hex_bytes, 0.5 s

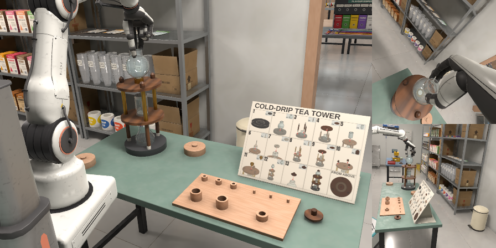R -227 275 1458, 0 100 0, 11 0 99, 47, tips 20 28 176, 34 96 178, 9 97 178, -14 61 79, -31 60 72. Camera 731, -2 39 92, 100 5 0

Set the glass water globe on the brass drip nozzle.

80080080080080080087D80275E8088008B28068028A58098057FF82B7F97F381B
